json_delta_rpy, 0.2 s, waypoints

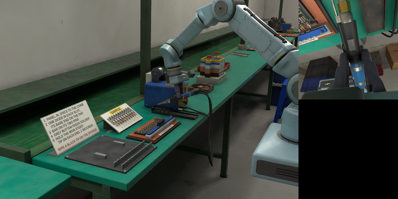R 582 -172 112, -26 7 -96, -14 -99 -3, 20. Base. Camera -7 1282 546, 43 -86 -28, -89 -45 1

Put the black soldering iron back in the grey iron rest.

{"arm": {"position": {"x": 1.2, "y": -19.0, "z": -16.2}, "rotation": {"roll": -2.1, "pitch": -8.8, "yaw": 2.8}, "grip": 0.00}, "base": {"forward": 0.0, "left": -0.2, "turn_left": 0.0}}
